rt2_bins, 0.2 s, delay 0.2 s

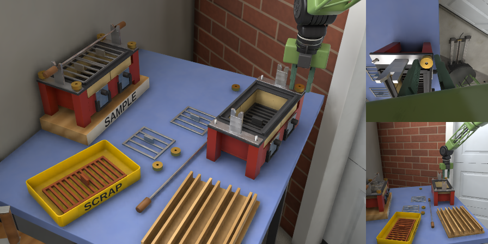R 922 -265 125, 0 0 -100, -65 -76 1, 33. Base. Camera 66 416 797, 74 -29 -60, -35 -93 1

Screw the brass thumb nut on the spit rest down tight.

0 128 128 128 128 128 130 173 128 128 128
